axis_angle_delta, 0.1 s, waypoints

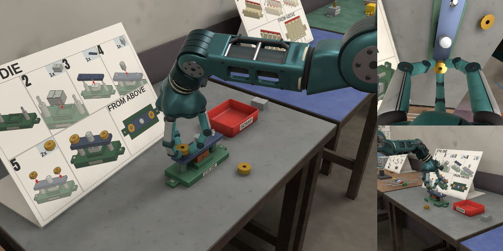R 440 177 79, -1 -1 -100, -100 7 1, 22, tips 0 -19 151, 17 10 150, -16 9 150. Base. Camera -129 558 549, 70 -49 -52, -57 -82 0

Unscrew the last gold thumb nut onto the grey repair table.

position: 0.1 0.0 0.3; rotation: 0.04 -0.03 1.00 18.2; gripper: 2.2; thumb: 0.0 3.1 -2.0; index: -3.7 -2.2 -3.3; middle: 3.6 -2.1 -3.2
base: 0.0 0.0 0.0
